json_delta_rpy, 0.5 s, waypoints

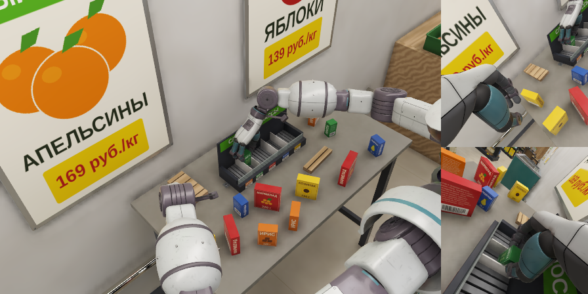R 779 -4 89, 8 3 -100, 1 100 4, 34, tips 21 30 153, 34 84 155, 9 85 154. L 599 446 271, 0 0 -100, -95 30 0, 20, tips 21 -38 153, 34 -78 154, 9 -79 155. Base. Camera -105 829 1338, 55 -44 -70, -66 -75 -5

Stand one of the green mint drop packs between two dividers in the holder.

{"right": {"position": {"x": -0.6, "y": -0.9, "z": 20.3}, "grip": 0.43, "thumb": {"thumb_x": -0.1, "thumb_y": -10.8, "thumb_z": 0.1}, "index": {"index_x": 0.0, "index_y": 11.0, "index_z": 0.1}, "middle": {"middle_x": 0.0, "middle_y": 9.7, "middle_z": 0.2}}, "left": {"position": {"x": 0.1, "y": -0.1, "z": 0.2}, "thumb": {"thumb_x": 0.0, "thumb_y": -0.1, "thumb_z": 0.0}, "middle": {"middle_x": 0.0, "middle_y": -0.1, "middle_z": 0.0}}}
